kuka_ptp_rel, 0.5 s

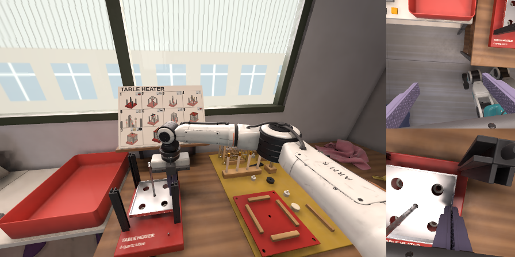R joints 94 20 -96 76 96 -86 68, 532 -87 94, 0 2 -100, -21 -98 -1, 2. L joints 155 52 -123 91 128 -111 35, 380 330 394, 0 0 -100, 0 -100 0, 128. Torso joints 306. Base. Head -21 24. Camera 157 -33 530, 86 -32 -40, -35 -94 0

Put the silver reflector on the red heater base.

R: PTP_REL {A1 -0.80, A2 0.27, A3 -0.17, A4 0.37, A5 -0.60, A6 0.85, A7 0.15}
R: GRIP(0.0)
